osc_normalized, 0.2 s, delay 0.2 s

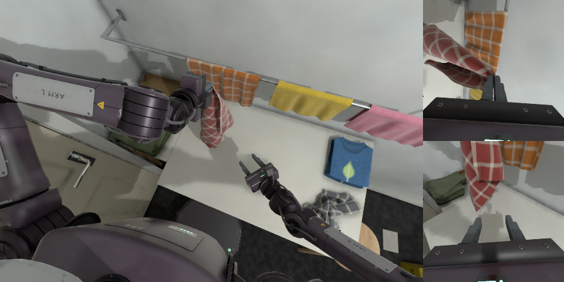R 399 -161 237, 63 59 -50, 68 -73 0, 48. L 521 4 519, 78 -15 -61, 62 0 78, 2. Base. Camera 218 -125 988, 29 16 -94, 24 -97 -9

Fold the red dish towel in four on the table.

[-0.002, 0.002, 0.009, 0.000, 0.000, 0.000, 0.13, 0.000, 0.000, 0.008, 0.000, 0.000, 0.000, 0.93, 0.000, 0.000, 0.000]
